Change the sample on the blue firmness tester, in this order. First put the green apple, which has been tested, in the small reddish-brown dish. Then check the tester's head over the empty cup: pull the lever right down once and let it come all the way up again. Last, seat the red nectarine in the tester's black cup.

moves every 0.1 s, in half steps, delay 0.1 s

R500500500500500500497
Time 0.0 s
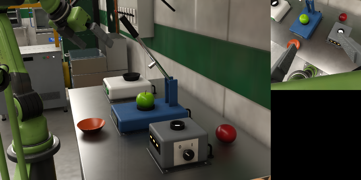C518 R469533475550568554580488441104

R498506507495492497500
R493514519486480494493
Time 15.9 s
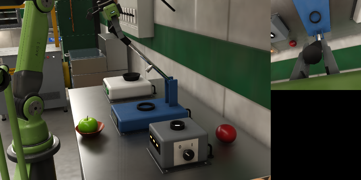C518 R483543547533594509474500597026

R433604478497500511504
R438610481
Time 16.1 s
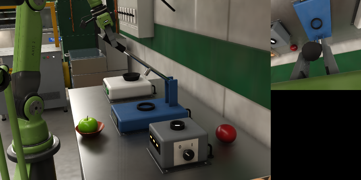C518 R476551546532594509474500597026

R445616483497500509500
R454618484497500509500
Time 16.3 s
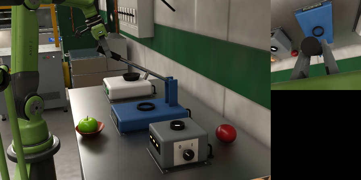C518 R470562544530595508474500597026

R461622487497500509500
R469624488497500509500
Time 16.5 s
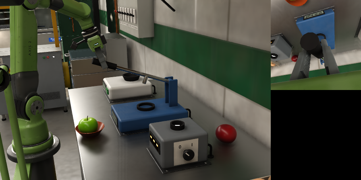C518 R465573543529595508474500597026

R479624492497500509500
R486624494498500509500
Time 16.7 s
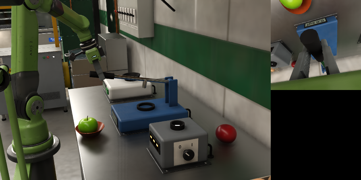C518 R462585542527596507474500597026

R494624495498500507500
R501618498498500507500
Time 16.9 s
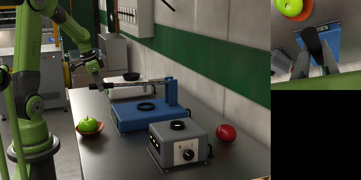C518 R461597541525597507474500597026

R506606500498500507500
R508588500498500507500
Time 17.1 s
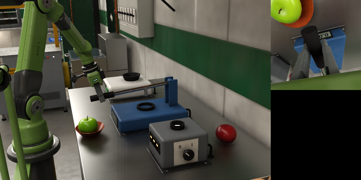C518 R461608542524597507474500597025

R508566500
R504546499499500504500
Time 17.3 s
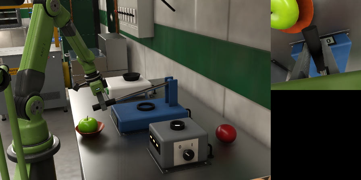C518 R463617542523597506474500597026

R499526498
hold
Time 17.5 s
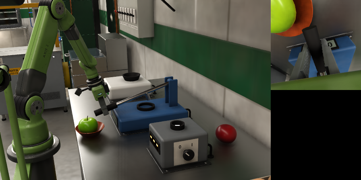C518 R464621542522597507474499597025

hold
R494496495497500503500
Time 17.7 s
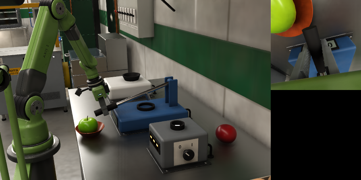C518 R464621542522597506474499597025

R489470493
R488436493498500499500
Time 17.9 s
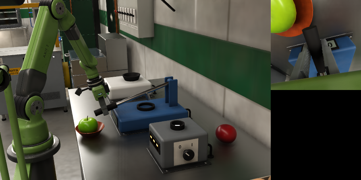C518 R463620542521598506474500597025

R488410493
R494392495502500493500
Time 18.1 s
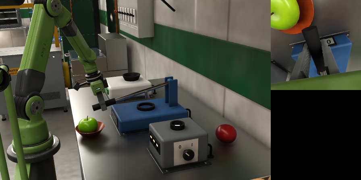C518 R462613542521598505474500597026

R501384498504500493500
R511382501
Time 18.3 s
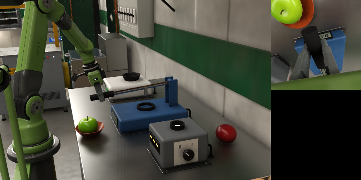C518 R461602541522597506474500597026

R518382503500500494500
R528382504500500492500
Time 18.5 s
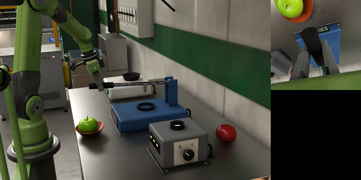C518 R461590542522597507474499597026

R535384506502500491500
R545388510503500491500
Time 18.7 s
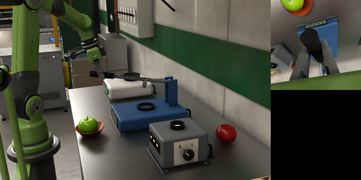C518 R463579542524597506474500597026

R551390512502500491500
R560394513501500489500
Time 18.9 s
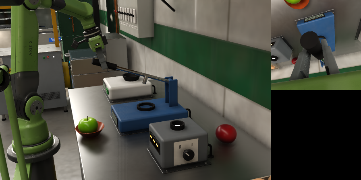C518 R467568543525596508474499597026

R565398514
R570406517502500491500
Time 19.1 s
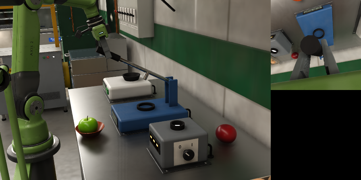C518 R472558545527596507474500597025

R574412518502500491500
R574422518503500491500
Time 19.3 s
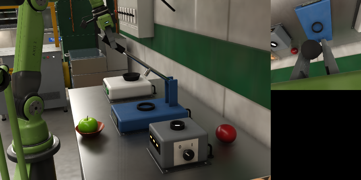C518 R479549546528596508474500597026

R569434515502500491500
R560448513
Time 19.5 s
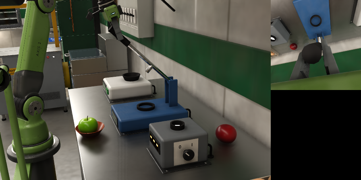C518 R485541548529595508475500597026

R551460512
R540472507502500493500
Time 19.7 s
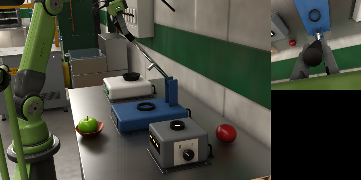C518 R490537549530595508474500597026

R528482504502500493533
R520488503
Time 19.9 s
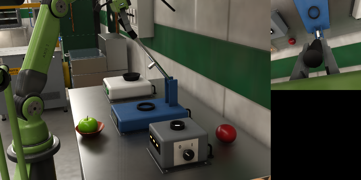C518 R493535550531595508474500597026

hold
hold
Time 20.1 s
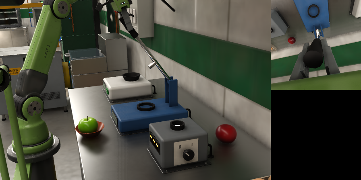C518 R494534550532594508474500597029

R502498501
hold
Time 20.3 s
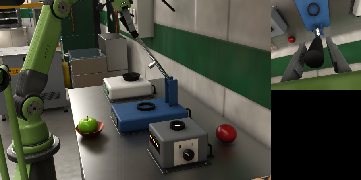C518 R495534550533594509474500597054

hold
hold
hold
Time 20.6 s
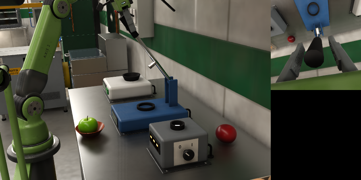C518 R495533550533594509474500597059

hold
R479502494
R459506487498500501500
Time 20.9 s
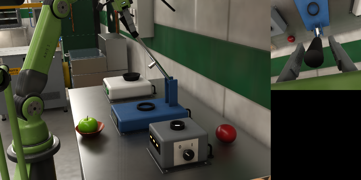C518 R495534550533594509474500597059

R434510476498502501500
R427518463498504501511
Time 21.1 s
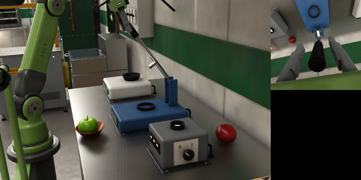C518 R490534549533594508474501597059

R438526439498508501500
R467536418496512499522
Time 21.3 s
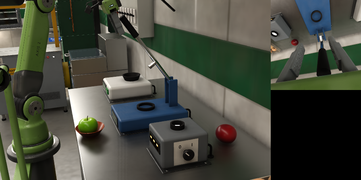C518 R482536545533594507476501597059

R505546405492520500500
R536552404490524503521
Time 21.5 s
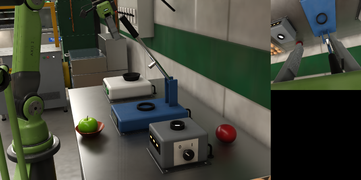C518 R480540536534594505480502598072

R566556420492526502500
R586558439492526500503
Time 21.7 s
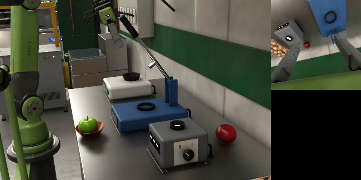C518 R485545527533594499489505599087

R598560458494526500500
R604558469496522499504
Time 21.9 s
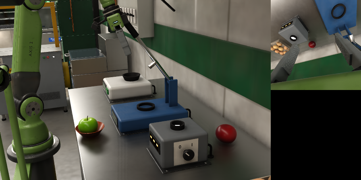C518 R496553520532594493500508600090

R605558475498520499500
R606558477497518497503
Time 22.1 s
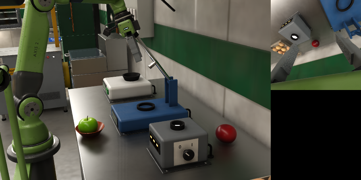C518 R503557518532594490505508600094

R608558478498516494500
R608558478500516494507
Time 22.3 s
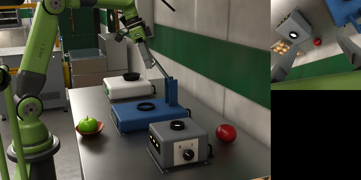C518 R514563516532594487511509599097

R608558478502514493500
R606560479502512491500
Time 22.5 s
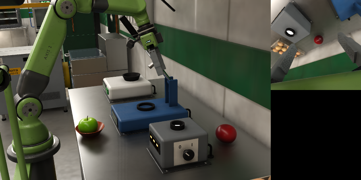C518 R524568514533593486517509598104

R606564477502512491500
R601570476502512491500
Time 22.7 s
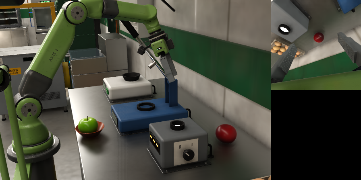C518 R534574511535593485521508597104

R597574475503510491500
R593578475503508491500
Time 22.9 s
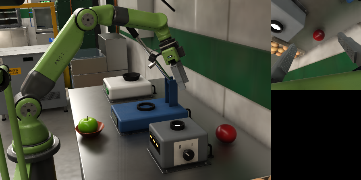C518 R544581509536592484525507596104

R590582473503508491500
R584584473503508491500
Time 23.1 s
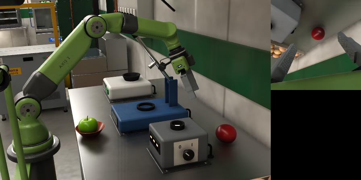C518 R553589506538591484529505596104

R579586472503506491500
R574584474503506491500
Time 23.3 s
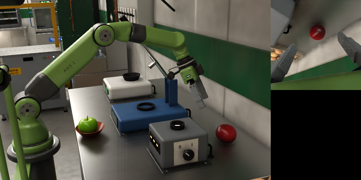C518 R562599502541590484532502595104

R560570478503504491500
R544550487502504491500
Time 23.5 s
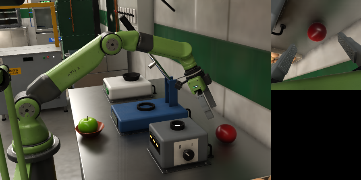C518 R567605500542589484533501594104

R525526493
hold
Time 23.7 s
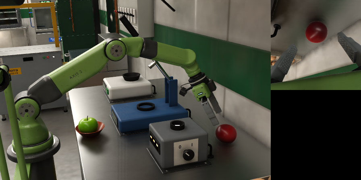C518 R571610499544588484535499594104

hold
hold
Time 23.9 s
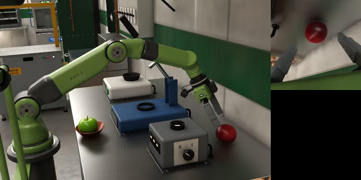C518 R572610499545588484535499594104

R510520499
R519542494501500502500
R528558490
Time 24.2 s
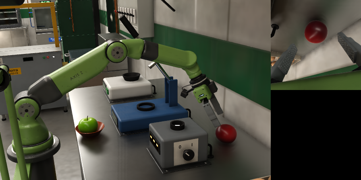C518 R572611499545588484535499594104

R530558489
R529554491
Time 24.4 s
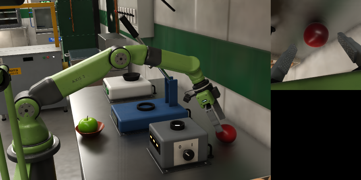C518 R575617498544588484535499594104

R523544493501500498466
R513526496
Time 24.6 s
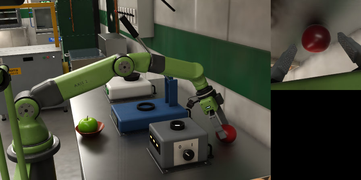C518 R578622497544589484535500594104

R508512498
hold
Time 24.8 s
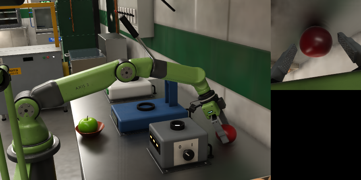C518 R580626496545588485535499594098

hold
hold
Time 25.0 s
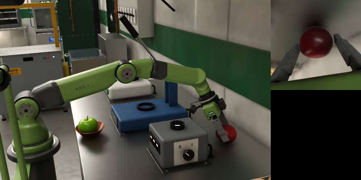C518 R580626496545588485535499594078

hold
hold
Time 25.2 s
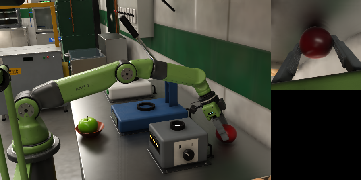C518 R580626496545588485535499594072

hold
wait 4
R500496500
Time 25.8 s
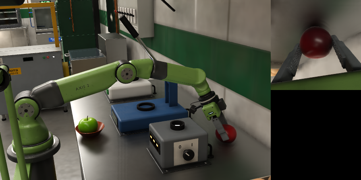C518 R580626496545588485535499594071

hold
hold
